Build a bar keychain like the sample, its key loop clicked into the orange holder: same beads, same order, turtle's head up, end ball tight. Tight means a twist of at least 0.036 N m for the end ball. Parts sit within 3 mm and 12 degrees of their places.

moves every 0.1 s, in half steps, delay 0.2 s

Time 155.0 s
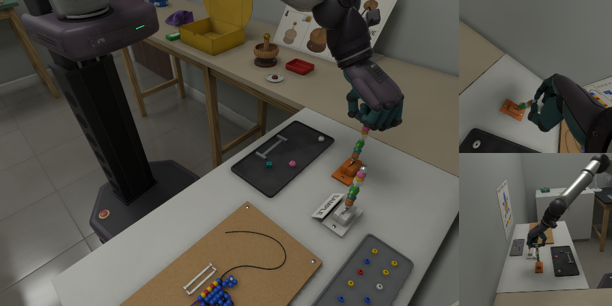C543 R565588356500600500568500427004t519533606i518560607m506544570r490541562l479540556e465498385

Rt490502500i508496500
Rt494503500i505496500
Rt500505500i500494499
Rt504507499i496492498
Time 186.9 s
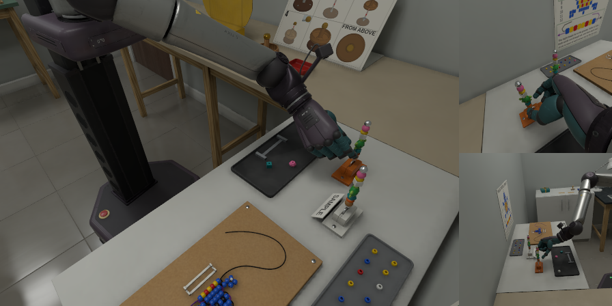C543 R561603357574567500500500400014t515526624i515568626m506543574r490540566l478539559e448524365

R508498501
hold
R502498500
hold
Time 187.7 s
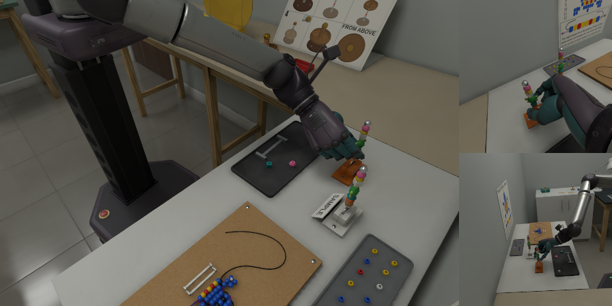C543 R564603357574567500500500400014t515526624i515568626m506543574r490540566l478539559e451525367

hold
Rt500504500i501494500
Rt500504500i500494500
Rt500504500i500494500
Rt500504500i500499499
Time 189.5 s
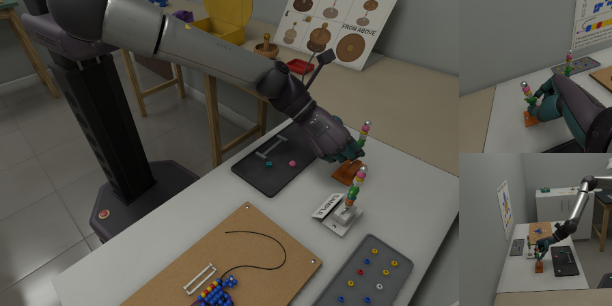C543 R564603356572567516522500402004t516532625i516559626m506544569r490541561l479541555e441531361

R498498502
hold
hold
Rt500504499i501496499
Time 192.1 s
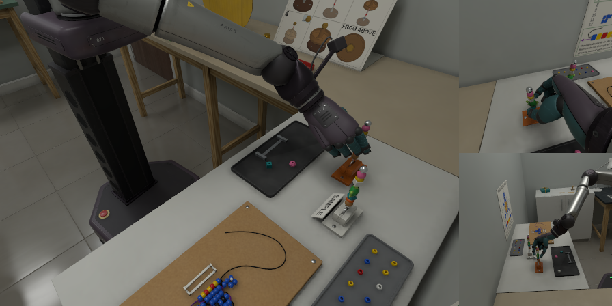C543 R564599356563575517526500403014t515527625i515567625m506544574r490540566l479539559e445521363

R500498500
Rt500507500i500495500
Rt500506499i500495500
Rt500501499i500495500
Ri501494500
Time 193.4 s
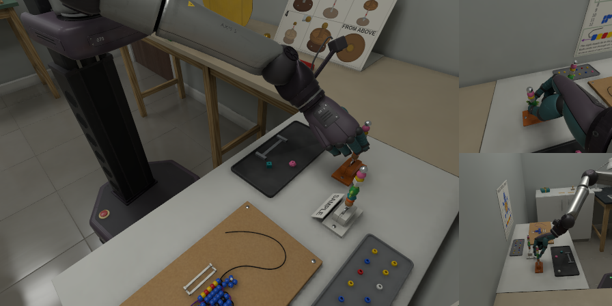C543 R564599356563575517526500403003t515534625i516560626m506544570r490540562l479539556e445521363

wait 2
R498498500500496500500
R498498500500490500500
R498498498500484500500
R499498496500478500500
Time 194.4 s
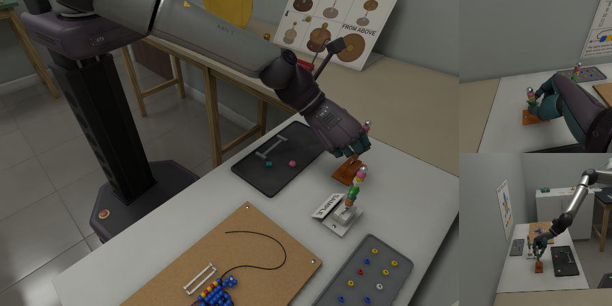C543 R564599356561576524536500407003t516533625i516560626m507544569r490541561l478540555e444519363

R500498498500482498500
R498498500500488498500
R498498500t499507498
hold
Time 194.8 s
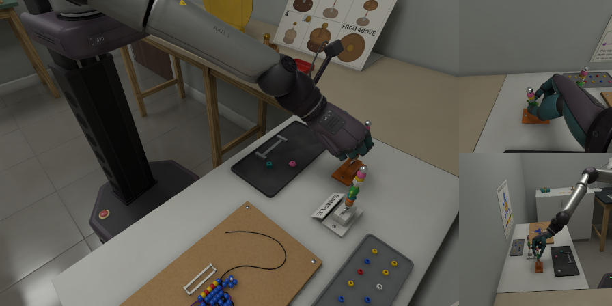C543 R565599356557576531548500412003t516533625i516559626m507544569r490541561l478540555e444517363

hold
hold
R498498500500494500500
R498498500500488500500
R500498498500482500500
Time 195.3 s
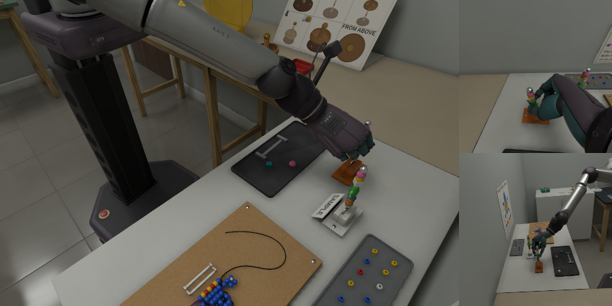C543 R565599356557575533550500414003t516533625i516559626m507544569r490541561l478540555e443517363

R500500498500478500500
R500498498500476500500
R500498498498474500500
R501496496498476500500t498507498
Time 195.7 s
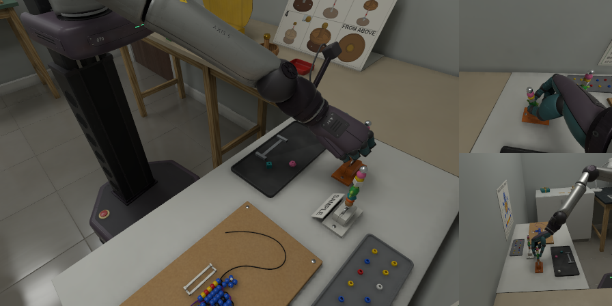C543 R565599356554575538557500418003t516533625i516559626m507544569r490541561l478540555e446513365

R498496498500480500500
R498496498500486500500
hold
hold
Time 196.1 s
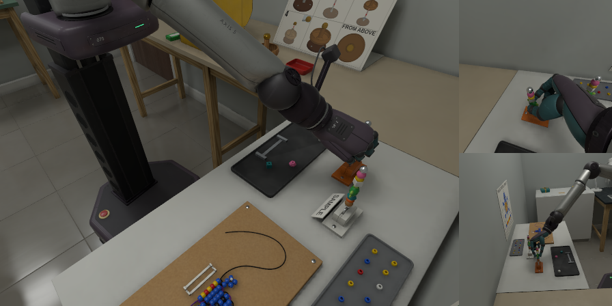C543 R565599356549576544567500426003t516533625i516559625m507544569r490541561l478540555e452508370

hold
hold
hold
Rt498503499i500498499
Rt500501500i500500501
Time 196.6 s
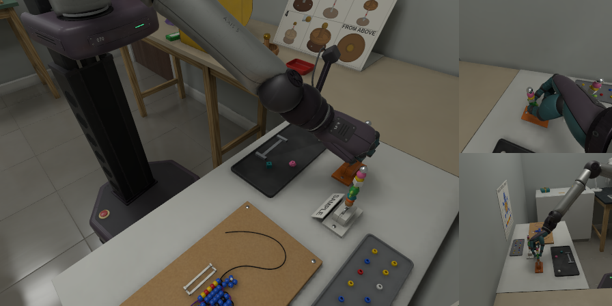C543 R565599356547576546569500428003t516533625i516559625m507544569r490541561l478540555e453507371

Rt500498500i500502500
Rt500496500i499504500
Rt499490499i499510499m500500502r500500501l500500501
Rt499488499i499511500m500499503r500500502l500499502
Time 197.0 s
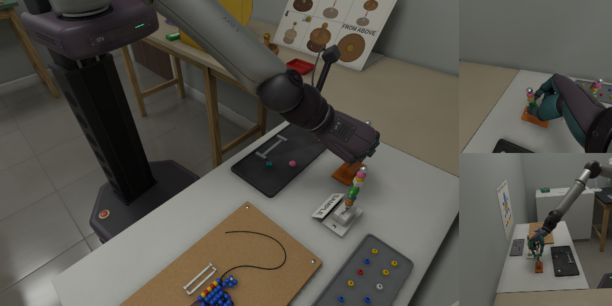C543 R565599355547576545569500428006t516531625i516560626m507544569r490541561l478540555e453507371

Rt499492499m500499503r500499503l500499503
Rt499497500i500504500m500500502r500500502
Rt500501500m500500502r500500502
Rt500501500m500500502r500500502l501500501
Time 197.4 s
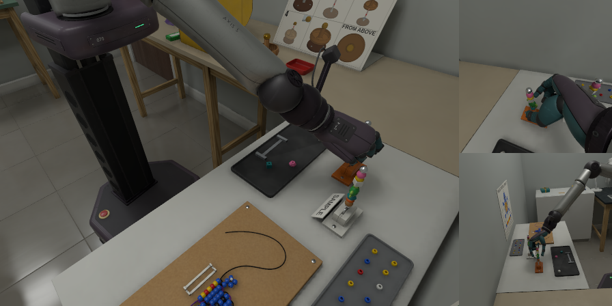C543 R565599355547576545569500428022t515521625i515572625m507543573r490540565l478539558e453507371

R496498499
R491494495
R484488488l500500501
R473482478
R463470475
R449458475
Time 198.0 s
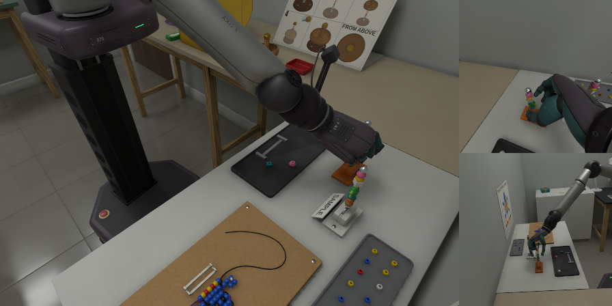C543 R564599355547576546570500428021t515521624i515573625m507543574r490540566l479539559e453506371

R440444483
R431432490
R428426498
R427426500e435428501
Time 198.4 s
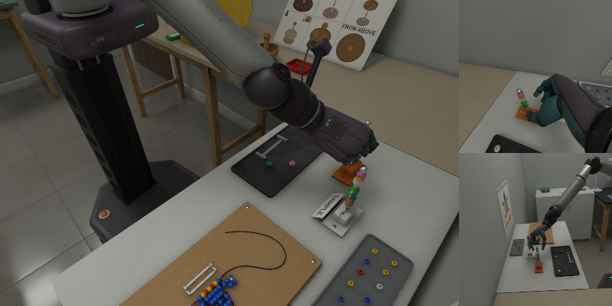C543 R557593351547576545569500428021t515521624i515573625m507543574r490540566l479539560e447500369

R437436503e443438504
R451450503e458452508
R467466503e475466509
hold
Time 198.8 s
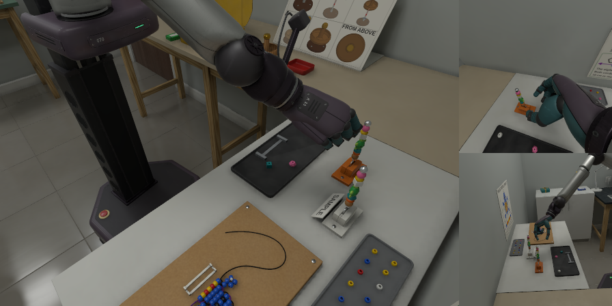C543 R547582350548576545569500428021t515521624i515573625m507543574r490540566l479539560e437489368

hold
hold
hold
hold
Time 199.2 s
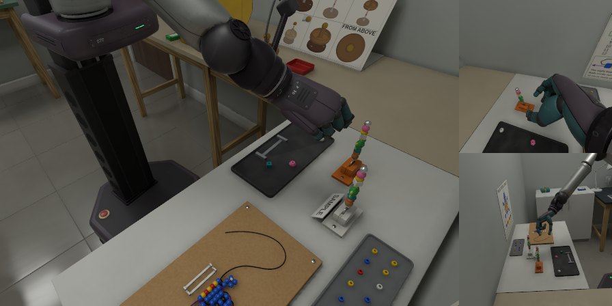C543 R543578351547576545569500428021t515521624i515573625m507543574r490540566l479539560e433485369

hold
hold
hold
hold
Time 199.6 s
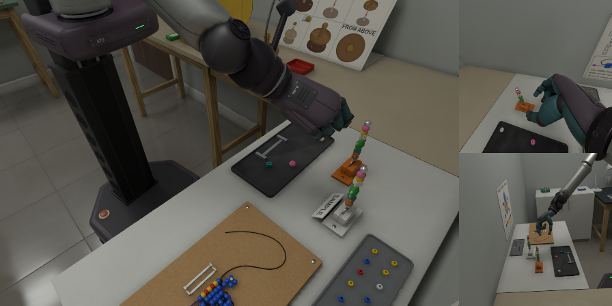C543 R543578351547576546569500428021t515521624i515573625m507543574r490540566l479539560e433485369

hold
hold
hold
hold
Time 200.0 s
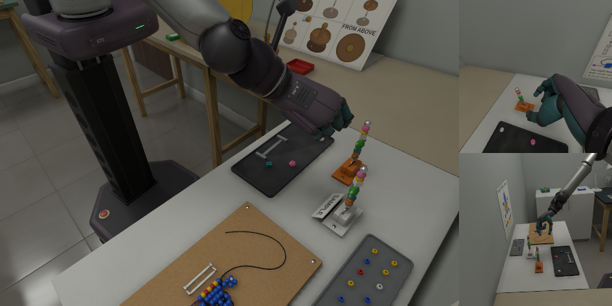C543 R543578351547576546569500428021t515521624i515573625m507543574r490540566l479539560e433485369

done
